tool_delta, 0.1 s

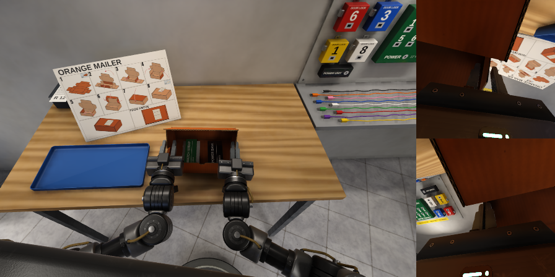R 93 576 408, 6 -1 100, -100 -3 6, 2. L -137 576 415, 0 12 99, -100 2 0, 24. Base. Head 7 53. Camera 696, 0 79 61, 100 0 0

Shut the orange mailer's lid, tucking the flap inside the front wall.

R503501502500501499498 L500500494501502500500 B500500500
